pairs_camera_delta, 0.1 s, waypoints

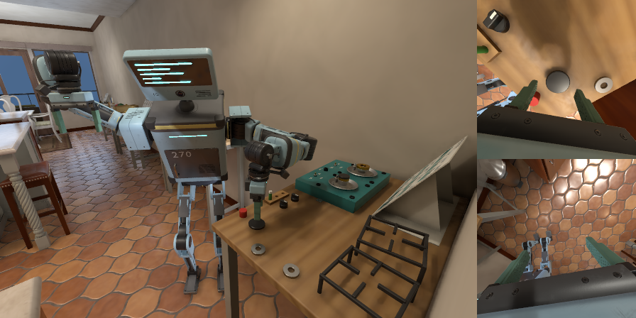R -545 -104 734, 2 94 35, -100 4 -5, 110. L 70 176 740, 2 93 36, -19 35 -92, 72. Base. Camera 1343, -2 -94 -35

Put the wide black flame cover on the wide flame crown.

R: position x=+1 y=+0 z=+0 | L: position x=-5 y=+31 z=+8 rotation rx=+0.1 ry=+0.1 rz=-0.1 | base forward=+0 left=+0 turn_left=+0.0
